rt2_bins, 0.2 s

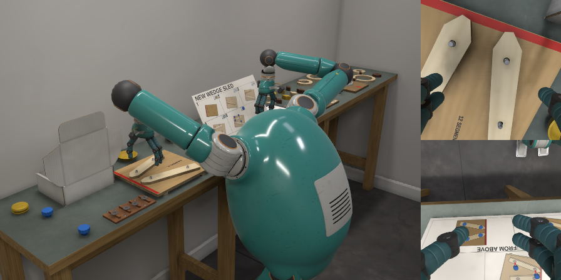R 318 -398 168, 0 0 -100, 0 100 0, 49, tips 0 -34 146, 12 32 147, -12 32 147. L 513 129 87, 0 0 -100, 97 24 0, 108, tips 0 63 146, 12 -62 147, -12 -62 147. Base. Camera -727 1209 865, 59 -70 -40, -76 -64 0

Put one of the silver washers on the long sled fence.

0 128 128 128 128 128 128 156 128 128 128 128 128 128 128 128 128 103 137 126 128 128 125 67 128 125 128 128 135 128 128 135 128 128 128 128
